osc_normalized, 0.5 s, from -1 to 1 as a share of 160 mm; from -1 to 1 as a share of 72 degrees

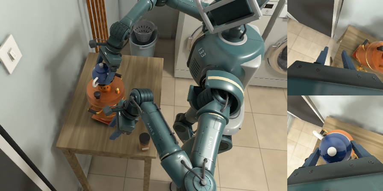R 506 120 310, 32 31 -89, 69 -73 0, 97. L 375 364 294, 46 19 -87, 38 -93 -1, 44. Base. Camera 160 772 1074, 15 -60 -79, -96 -26 2

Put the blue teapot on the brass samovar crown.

[0.000, -0.005, -0.022, 0.000, 0.000, 0.000, -0.99, 0.000, 0.000, 0.000, 0.000, 0.000, 0.000, 0.20, 0.000, 0.000, 0.000]
